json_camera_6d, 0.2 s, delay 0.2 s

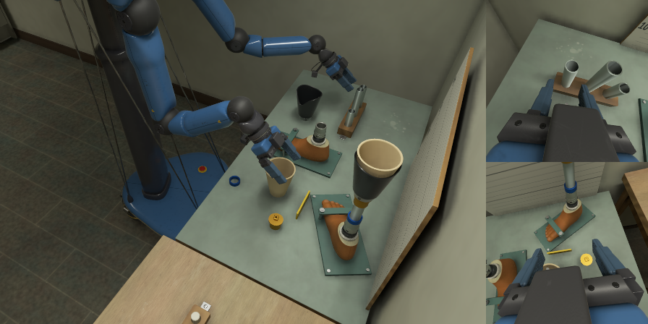R 133 16 1078, 63 72 29, -48 65 -59, 94. L 451 -326 1531, 71 65 28, -38 68 -62, 50. Base. Camera 1044, 0 -67 -74
{"right": {"position": [0.133, 0.016, 1.078], "rotation": [0.616, -0.230, -0.753, -0.476, 0.653, -0.589], "gripper": 0.094}, "left": {"position": [0.451, -0.326, 1.531], "rotation": [0.598, -0.331, -0.730, -0.381, 0.684, -0.622], "gripper": 0.050}, "base": [0.000, 0.000, 0.000]}

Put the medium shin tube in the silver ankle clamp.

{"right": {"position": [0.133, 0.016, 1.079], "rotation": [0.616, -0.230, -0.753, -0.477, 0.652, -0.589], "gripper": 0.094}, "left": {"position": [0.462, -0.316, 1.533], "rotation": [0.586, -0.321, -0.744, -0.407, 0.677, -0.613], "gripper": 0.050}, "base": [0.000, 0.000, 0.000]}
